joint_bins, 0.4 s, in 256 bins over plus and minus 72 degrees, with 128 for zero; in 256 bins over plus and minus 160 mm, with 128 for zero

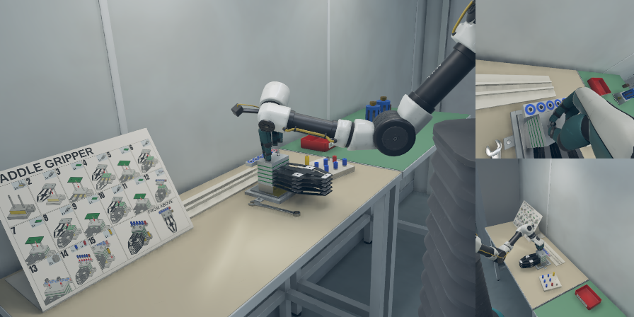R joints 33 1 72 -34 -93 69, 549 -338 979, 0 0 -100, 26 -96 0, 0, tips 11 38 123, 17 59 125, 7 46 63, -10 43 55, -22 41 51. Torso joints 463. Base. Camera 383 853 1394, 20 -92 -33, -98 -19 -7

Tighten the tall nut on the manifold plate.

128 128 128 127 128 130 0 129 129 128 128 128 128 128 128 128 128 128 128 128 128 128 128 128 128 128
